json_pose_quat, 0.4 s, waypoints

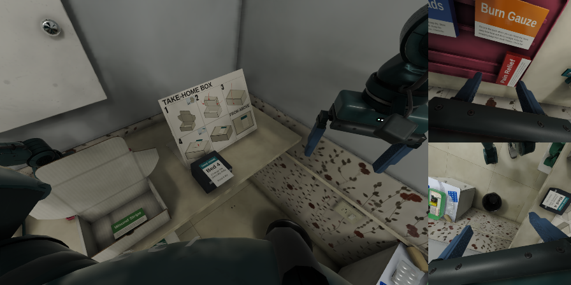R 395 -131 364, 0 0 -100, 0 100 0, 110. L 299 641 69, 21 30 -93, -80 59 1, 68. Base. Head 19 46. Camera 105 27 633, 66 23 -72, 33 -94 0
{"right": {"position": [0.395, -0.131, 0.364], "rotation": [0.000, 0.000, -1.000, -0.001], "gripper": 0.110}, "left": {"position": [0.299, 0.641, 0.069], "rotation": [0.165, -0.442, 0.877, 0.089], "gripper": 0.068}, "base": [0.000, 0.000, 0.000], "head": [0.334, 0.800]}

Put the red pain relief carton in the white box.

{"right": {"position": [0.396, -0.131, 0.364]}, "left": {"position": [0.280, 0.660, 0.062], "rotation": [0.173, -0.419, 0.888, 0.081]}}
